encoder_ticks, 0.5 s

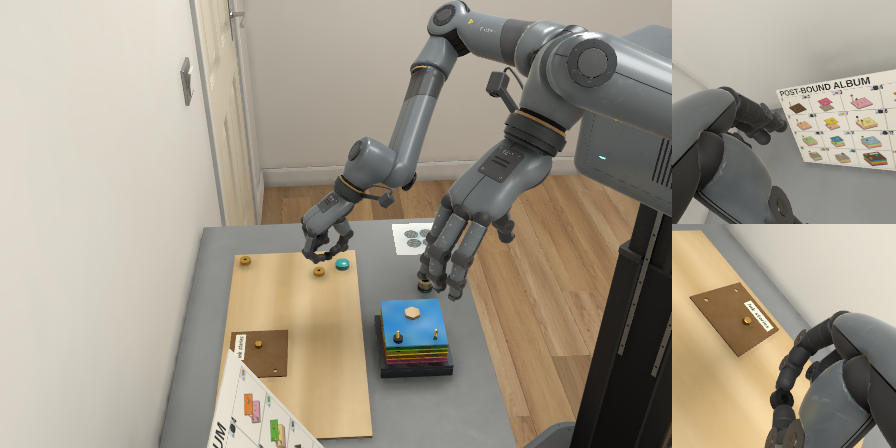R joints -24 87 -16 120 23 -38 77, 449 -439 985, 0 1 -100, 96 -29 0, 5, tips 17 30 107, 25 58 109, 6 45 63, -13 42 57. L joints 98 57 -64 86 -102 85 -129, 604 60 1367, 0 0 -100, -100 0 0, 96, tips 17 13 122, 29 -106 123, 6 -107 125, -18 -107 121. Torso joints 818. Base. Camera 1103 476 1858, -49 -66 -58, -79 61 -3
1772,3042,1863,3412,2311,1617,2919,5,17,30,107,25,58,109,6,45,63,-13,42,57,3168,2696,1316,3026,883,3012,577,96,17,13,122,29,-106,123,6,-107,125,-18,-107,121,818,0,0,2048

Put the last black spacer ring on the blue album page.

1875,2935,1718,3570,2177,1430,2929,0,18,35,105,25,52,106,6,45,63,-13,41,58,3168,2697,1316,3028,882,3012,578,96,17,13,122,29,-106,123,6,-107,125,-18,-107,121,818,0,0,2048
